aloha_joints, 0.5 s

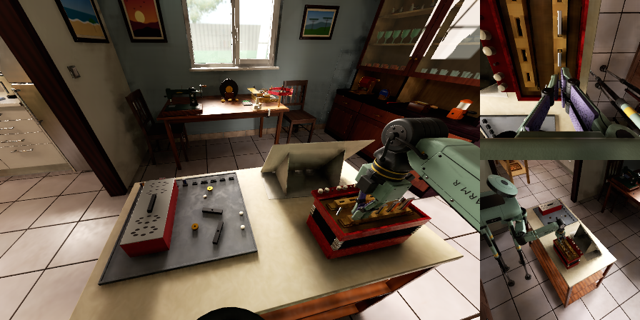R joints 111 105 -74 103 -72 101 83, 485 -390 181, 0 0 -100, -100 -5 0, 3. Torso joints 615. Base. Camera 243 -11 572, 81 -11 -58, -13 -99 0
[1.929, 1.835, -1.300, 1.800, -1.248, 1.766, 1.457, 0.02, 0.615, 0.000, 0.000, 0.000]

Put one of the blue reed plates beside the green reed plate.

[1.930, 1.833, -1.302, 1.804, -1.251, 1.762, 1.458, 0.15, 0.615, 0.000, 0.000, 0.000]
